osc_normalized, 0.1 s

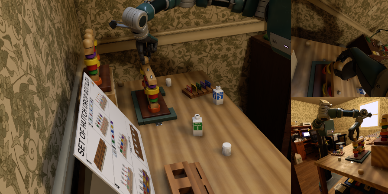R 587 -188 180, 3 0 -100, -48 -88 -1, 24, tips 15 27 124, 24 66 125, 6 65 125, -10 43 56, -22 42 51. Base. Camera 712 919 572, -9 -89 -45, -98 15 -10

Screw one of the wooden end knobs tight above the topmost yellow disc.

[0.000, 0.000, 0.000, 0.000, 0.003, -0.025, 0.81, 0.000, 0.000, 0.000, 0.000, 0.000, 0.000, 0.000, 0.000, 0.000, 0.000, 0.000, 0.000, 0.000, 0.000, 0.000, 0.000, 0.000, 0.000]
